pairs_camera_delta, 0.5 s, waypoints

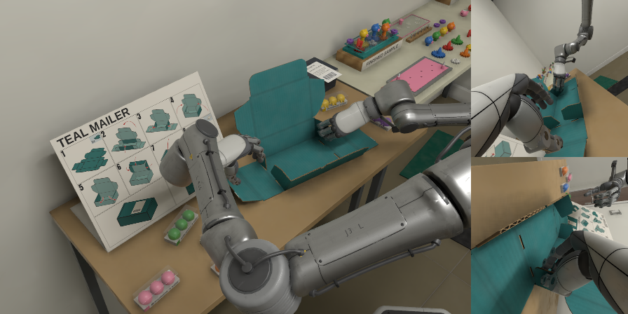R 274 -73 1365, -44 15 89, -79 42 -46, 0, tips 17 42 134, 27 56 135, 6 56 134, -11 55 131. L 30 29 1109, 30 44 85, -62 76 -19, 61, tips 12 -13 134, 24 -89 136, 6 -90 136, -11 -90 131. Base. Camera 916, 0 -73 -68

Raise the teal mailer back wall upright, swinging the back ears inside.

R: position x=+5 y=+14 z=+6 rotation rx=-2.0 ry=+1.2 rz=-1.4 grip=+1 thumb thumb_x=+0 thumb_y=+26 thumb_z=-11 index index_x=-6 index_y=-14 index_z=-6 middle middle_x=+0 middle_y=-5 middle_z=-2 ring ring_x=+0 ring_y=-4 ring_z=-2 | L: position x=+0 y=+0 z=+0 grip=+1 thumb thumb_x=+0 thumb_y=+0 thumb_z=+0 index index_x=+0 index_y=+0 index_z=+0 middle middle_x=+0 middle_y=+0 middle_z=+0 ring ring_x=+0 ring_y=+0 ring_z=+0 | base forward=+0 left=+0 turn_left=+0.0
